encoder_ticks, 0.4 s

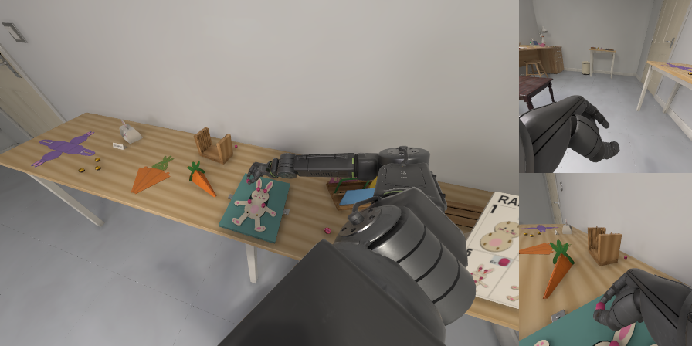R joints 22 75 -49 105 42 -22 83, 511 -333 63, 23 54 -81, 92 -38 1, 4, tips 14 28 104, 13 50 105, 5 38 53, -8 36 47, -18 35 43. L joints -45 42 20 115 20 -24 89, 380 427 19, 56 -43 -71, -61 -79 -1, 14, tips 12 -20 105, 13 -58 105, 6 -37 62, -8 -34 55, -18 -33 50. Torso joints 697. Base. Head -40 46. Camera 113 -52 608, 53 -45 -72, -64 -77 0
2301,2901,1491,3241,2529,1793,2989,4,14,28,104,13,50,105,5,38,53,-8,36,47,-18,35,43,1541,2525,2281,3355,2275,1774,3057,14,12,-20,105,13,-58,105,6,-37,62,-8,-34,55,-18,-33,50,697,0,0,2048,1592,2572

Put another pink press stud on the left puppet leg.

2162,2959,1518,3422,2365,1828,3080,0,15,39,101,15,39,101,5,38,53,-8,36,47,-17,35,44,1541,2525,2281,3355,2275,1774,3057,14,13,-20,105,12,-57,105,5,-37,61,-8,-34,55,-17,-33,50,697,0,0,2048,1593,2572
